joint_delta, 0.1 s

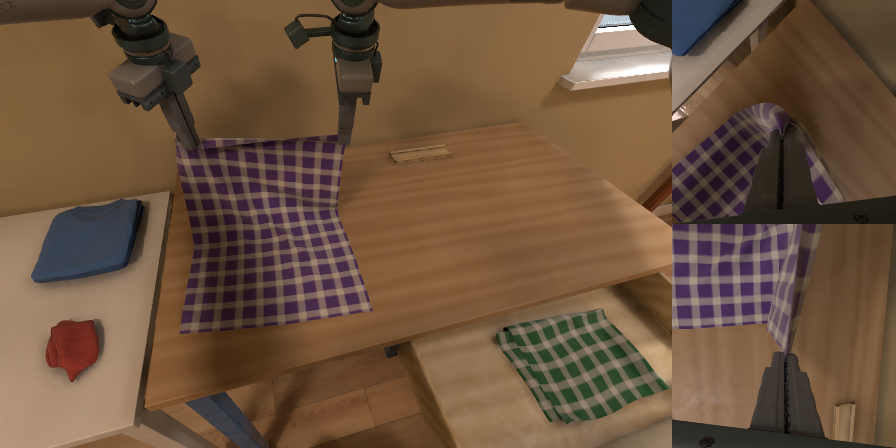R joints 117 22 -108 91 -76 76 -24, 676 -77 1063, 21 3 -98, 98 -2 21, 2. L joints 117 35 -109 93 -79 81 117, 687 216 1064, 21 3 -98, 87 -46 17, 2. Torso joints 653. Base. Head -6 46. Camera 137 -7 1380, 69 -7 -72, -10 -100 0

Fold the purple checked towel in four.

R494491499473492498489498 L492490501468496498484498 B500500500
